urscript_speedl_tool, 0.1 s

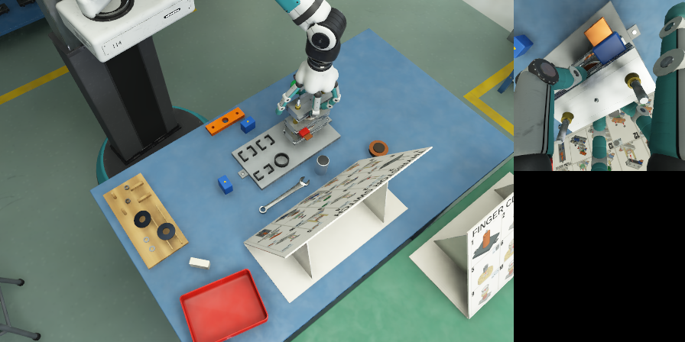R 146 861 695, -1 100 2, 60 2 -80, 53, tips 0 -37 146, 99 -32 140, 20 27 146, -20 27 146, -89 -29 145. Base. Camera 1025, 0 87 49, 100 0 0

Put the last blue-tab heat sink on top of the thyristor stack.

speedl(in_tool([-0.004, -0.002, 0.047, 0.00, 0.00, 0.00]), a=5)
rq_move(194)
set_thumb([0.000, 0.000, 0.000])
set_index([0.000, 0.000, 0.000])
set_middle([0.011, 0.001, 0.001])
set_ring([-0.012, -0.001, 0.000])
set_little([0.000, 0.000, 0.000])
set_base([0.000, 0.000, 0.00])
